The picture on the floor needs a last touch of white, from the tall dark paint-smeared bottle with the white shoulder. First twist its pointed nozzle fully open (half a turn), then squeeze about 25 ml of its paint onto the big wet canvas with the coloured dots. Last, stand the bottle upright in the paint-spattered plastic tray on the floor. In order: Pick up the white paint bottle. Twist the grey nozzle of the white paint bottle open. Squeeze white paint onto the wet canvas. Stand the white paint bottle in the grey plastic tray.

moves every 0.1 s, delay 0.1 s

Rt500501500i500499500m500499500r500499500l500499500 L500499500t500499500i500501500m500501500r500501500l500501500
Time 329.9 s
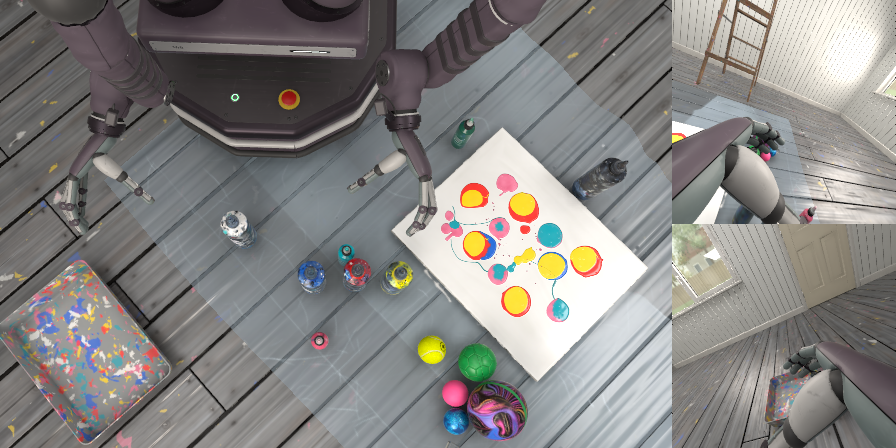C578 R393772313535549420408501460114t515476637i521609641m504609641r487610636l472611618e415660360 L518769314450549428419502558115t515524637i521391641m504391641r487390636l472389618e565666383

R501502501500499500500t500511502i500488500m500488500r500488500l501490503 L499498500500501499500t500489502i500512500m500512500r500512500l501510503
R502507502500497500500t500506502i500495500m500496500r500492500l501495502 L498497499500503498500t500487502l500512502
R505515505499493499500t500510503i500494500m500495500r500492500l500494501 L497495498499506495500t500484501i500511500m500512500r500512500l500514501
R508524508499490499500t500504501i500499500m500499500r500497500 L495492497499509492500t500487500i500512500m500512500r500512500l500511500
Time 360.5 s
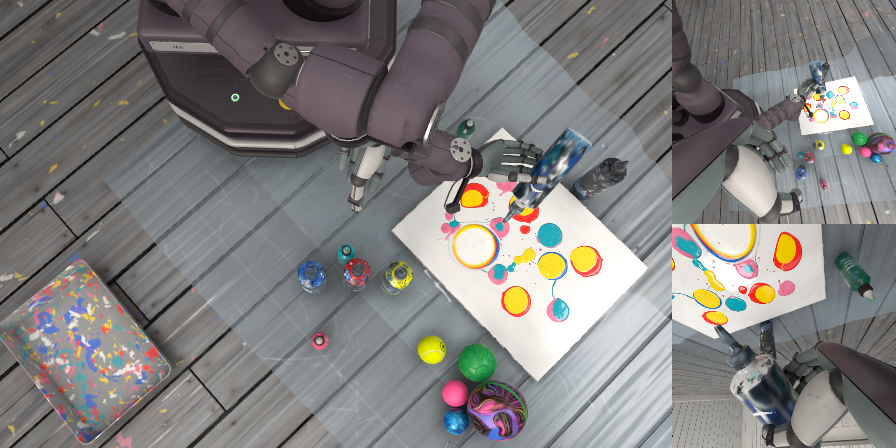C578 R604798339596486478524581554052t514508640i521574641m505575641r488572636l473569621e471735368 L506696303492583445463446424030t515481640i521436641m504436641r488435636l472433621e545646389

hold
hold
hold
hold
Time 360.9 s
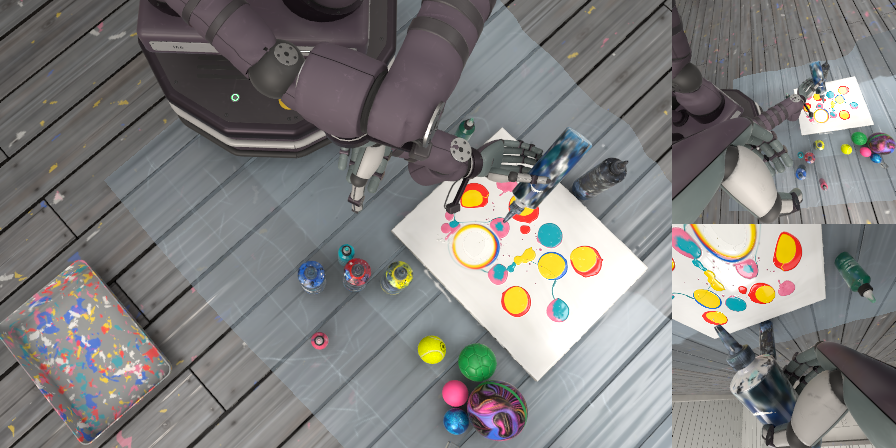C578 R604798339596486478524581554052t514508640i521574641m505575641r488572636l473569621e471735368 L506696303492583445463446424030t515481640i521436641m504436641r488435636l472433621e545646389

hold
hold
hold
hold
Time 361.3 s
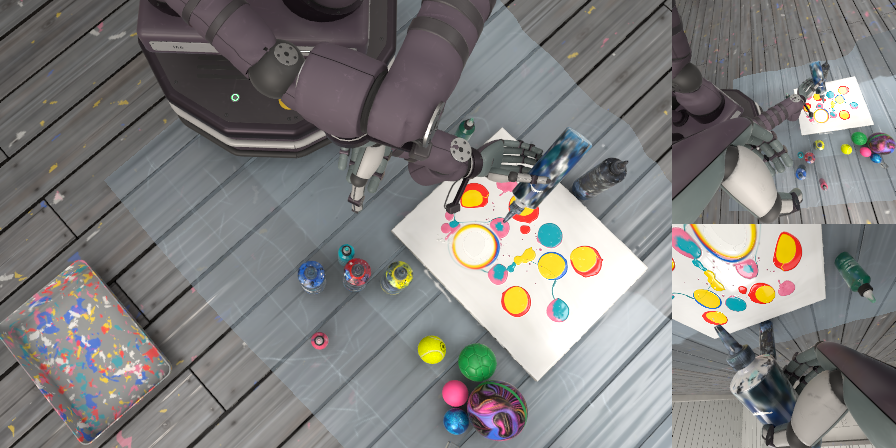C578 R604798339596486478524581554052t514508640i521574641m505575641r488572636l473569621e471735368 L506696303492583445463446424030t515481640i521436641m504436641r488435636l472433621e545646389

hold
hold
Rt500530494r500495499
hold
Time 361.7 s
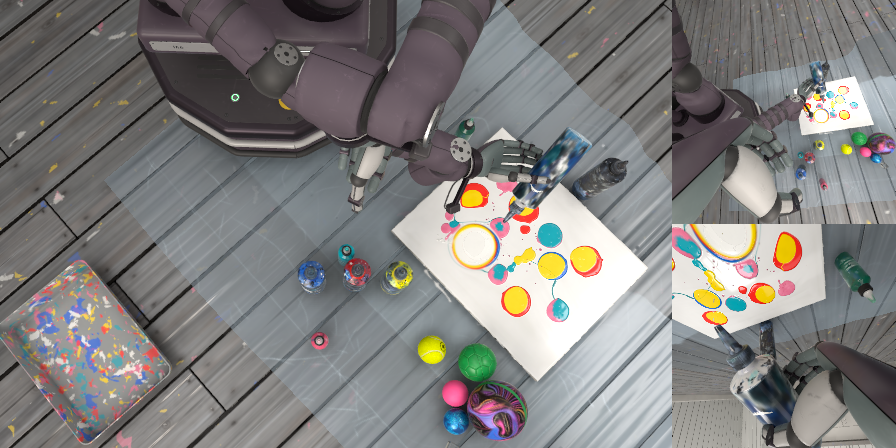C578 R604798339596486478524581554052t514508640i521574641m505575641r488572636l473569621e471735368 L506696303492583445463446424030t515481640i521436641m504436641r488435636l472433621e545646389

hold
hold
hold
hold
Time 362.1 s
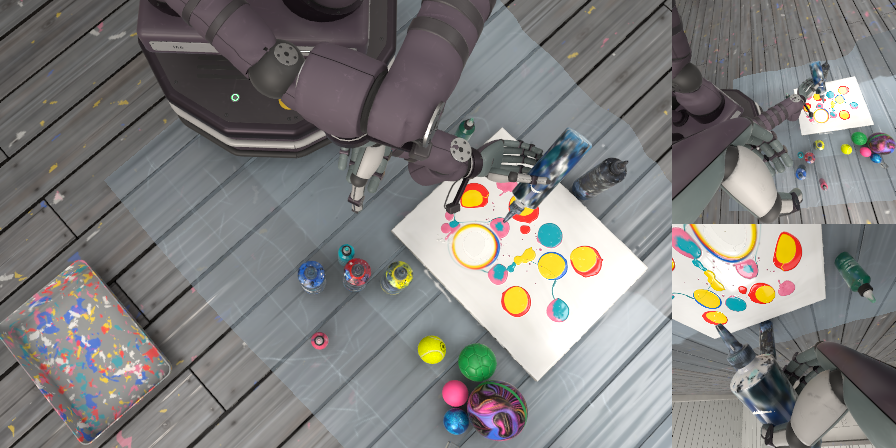C578 R604798339596486478524581554052t515508640i521574641m505575641r488571636l473569621e471735368 L506696303492583445463446424030t515481640i521436641m504436641r488435636l472433621e545646389

hold
hold
hold
hold
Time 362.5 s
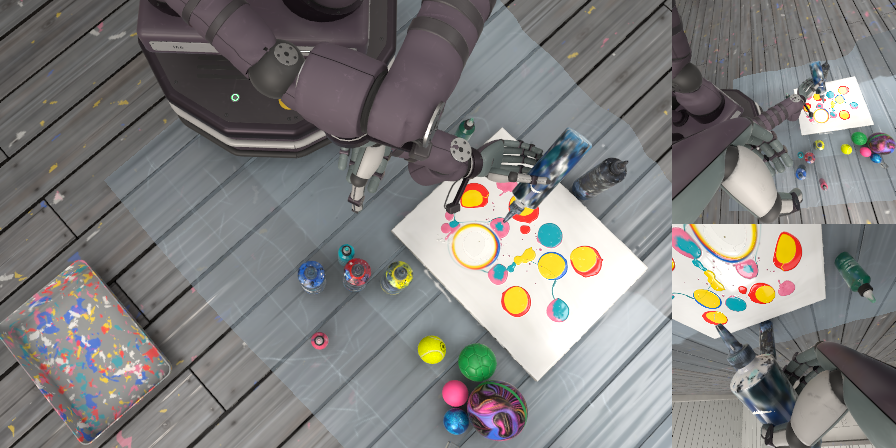C578 R604798339596486478524581554052t515508640i521574641m505575641r488571636l473569621e471735368 L506696303492583445463446424030t515481640i521436641m504436641r488435636l472433621e545646389

hold
hold
hold
hold
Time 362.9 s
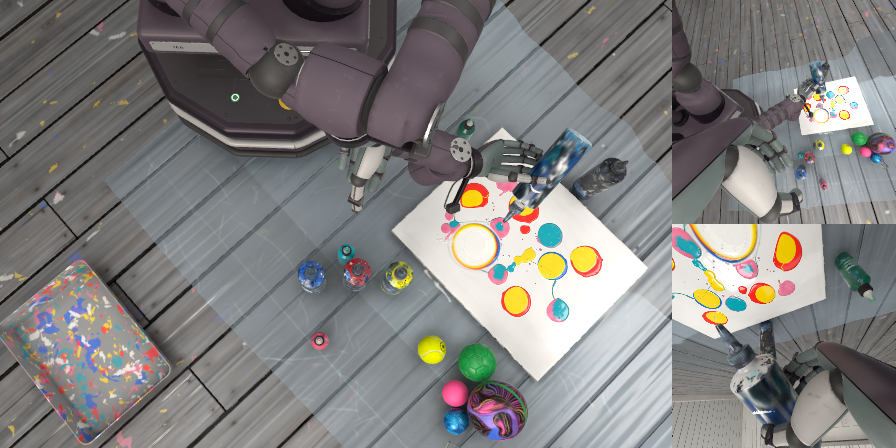C578 R604798339596486478524581554052t515508640i521574641m505575641r488571636l473569621e471735368 L506696303492583445463446424030t515481640i521436641m504436641r488435636l472433621e545646389

hold
hold
hold
hold
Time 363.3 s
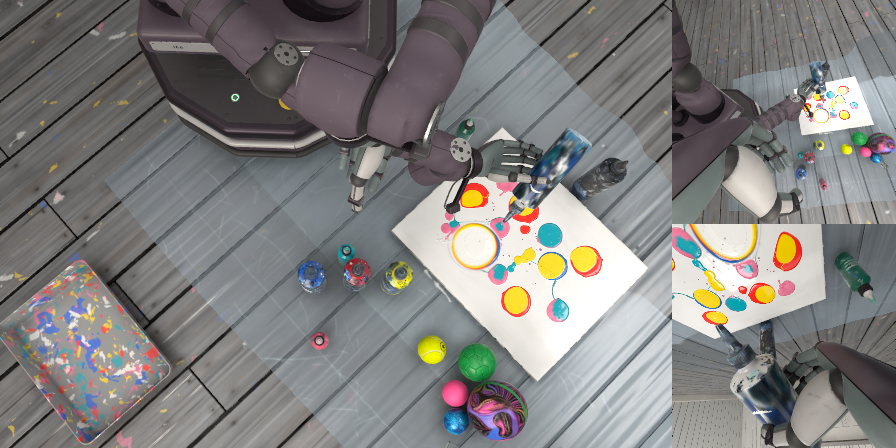C578 R604798339596486478524581554052t515508640i521574641m505575641r488571636l473569621e471735368 L506696303492583445463446424030t515481640i521436641m504436641r488435636l472433621e545646389

hold
hold
hold
hold
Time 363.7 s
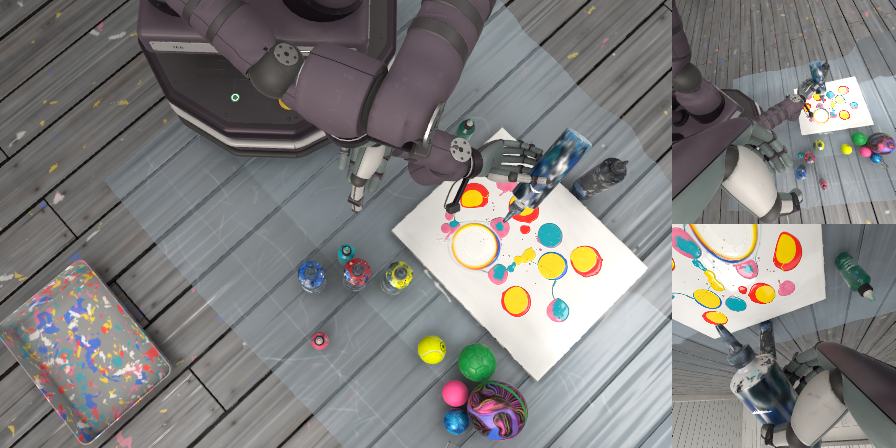C578 R604798339596486478524581554052t515508640i521574641m505575641r488571636l473569621e471735368 L506696303492583445463446424030t515481640i521436641m504436641r488435636l472433621e545646389

hold
hold
hold
hold
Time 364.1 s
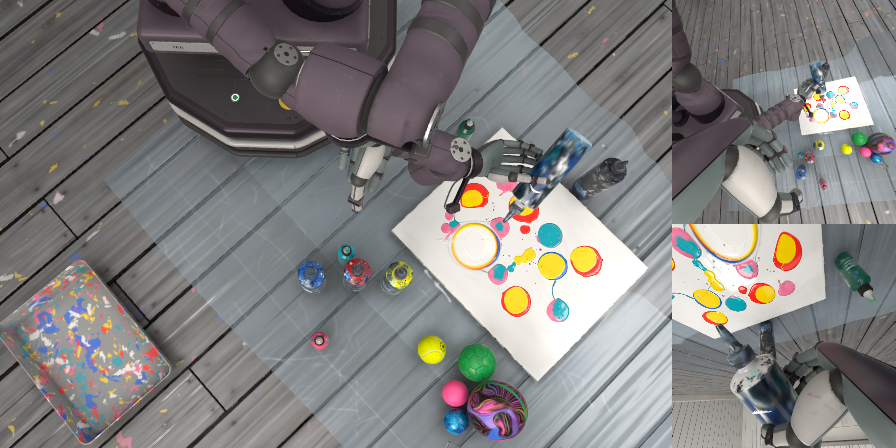C578 R604798339596486478524581554052t515508640i521574641m505575641r488571636l473569621e471735368 L506696303492583445463446424030t515481640i521436641m504436641r488435636l472433621e545646389

hold
hold
hold
hold
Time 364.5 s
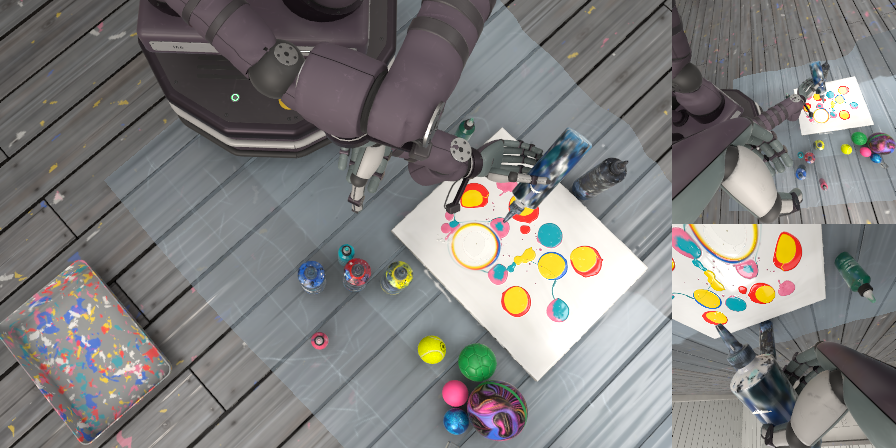C578 R604798339596486478524581554052t515508640i521574641m505575641r488571636l473569621e471735368 L506696303492583445463446424030t515481640i521436641m504436641r488435636l472433621e545646389

hold
hold
hold
hold
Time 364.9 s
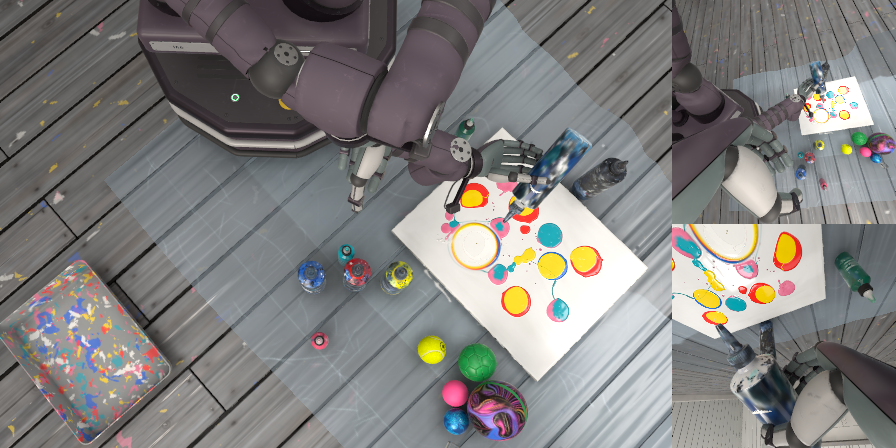C578 R604798339596486478524581554052t515508640i521574641m505575641r488571636l473569621e471735368 L506696303492583445463446424030t515481640i521436641m504436641r488435636l472433621e545646389

hold
hold
hold
hold
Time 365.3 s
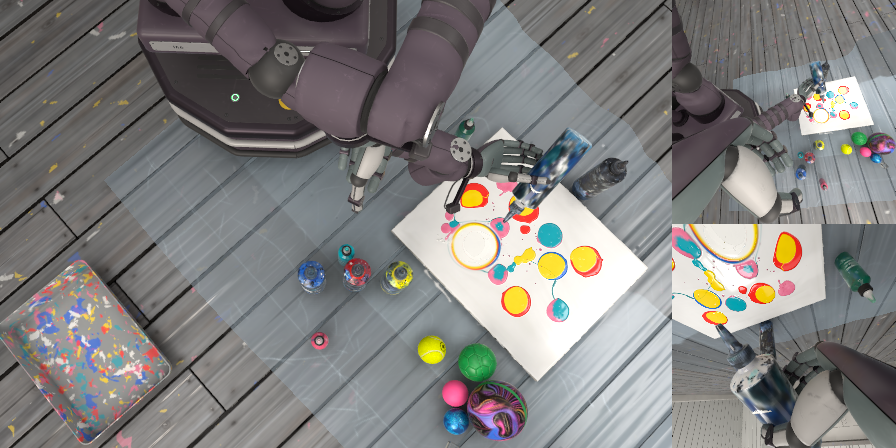C578 R604798339596486478524581554052t515508640i521574641m505575641r488571636l473569621e471735368 L506696303492583445463446424030t515481640i521436641m504436641r488435636l472433621e545646389

hold
hold
hold
hold
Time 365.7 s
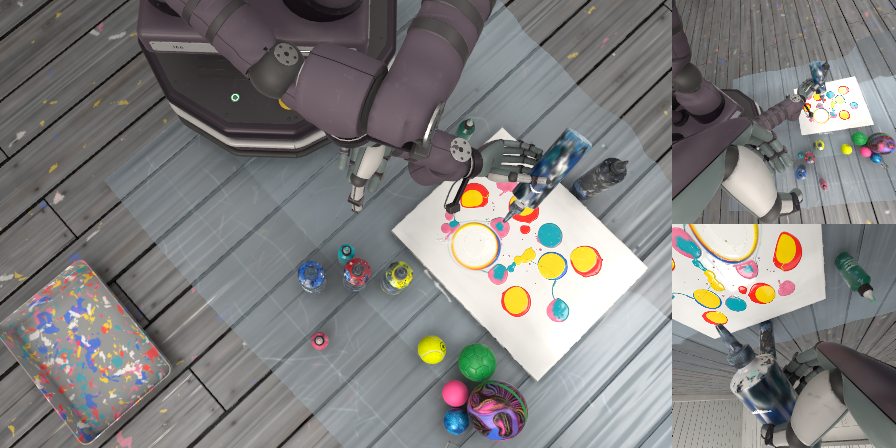C578 R604798339596486478524581554052t515508640i521574641m505575641r488571636l473569621e471735368 L506696303492583445463446424030t515481640i521436641m504436641r488435636l472433621e545646389

hold
hold
hold
hold
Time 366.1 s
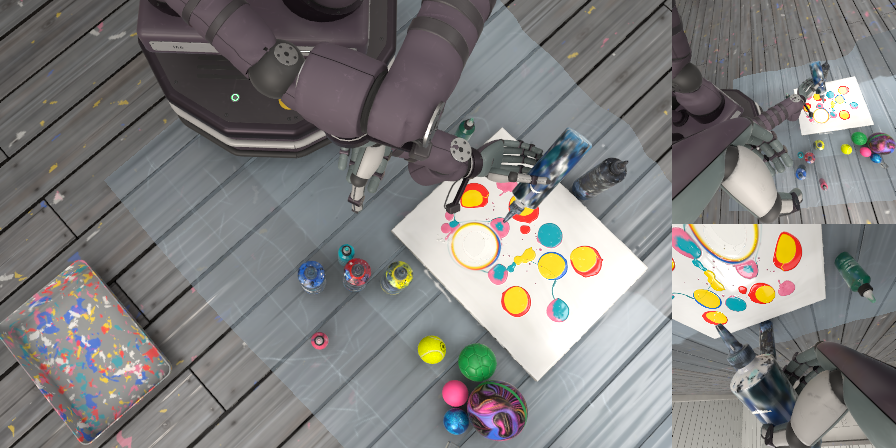C578 R604798339596486478524581554052t515508640i521574641m505575641r488571636l473569621e471735368 L506696303492583445463446424030t515481640i521436641m504436641r488435636l472433621e545646389

hold
hold
hold
hold
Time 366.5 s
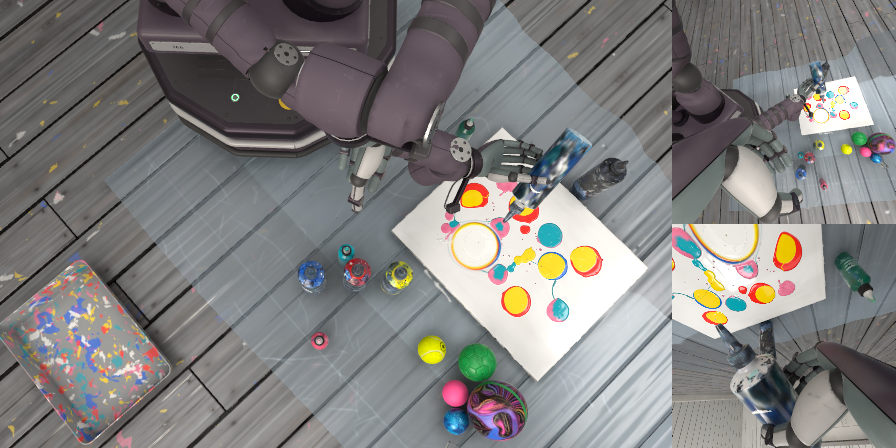C578 R604798339596486478524581554052t515508640i521574641m505575641r488571636l473569621e471735368 L506696303492583445463446424030t515481640i521436641m504436641r488435636l472433621e545646389

hold
hold
hold
hold
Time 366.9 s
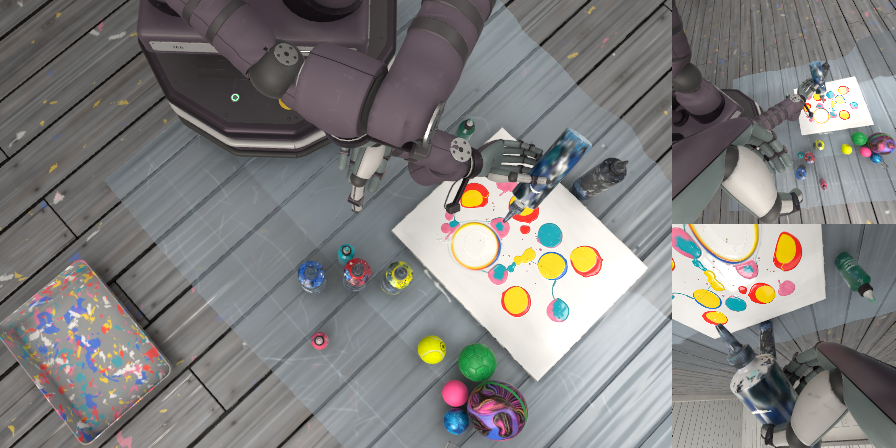C578 R604798339596486478524581554052t515508640i521574641m505575641r488571636l473569621e471735368 L506696303492583445463446424030t515481640i521436641m504436641r488435636l472433621e545646389

hold
hold
hold
hold
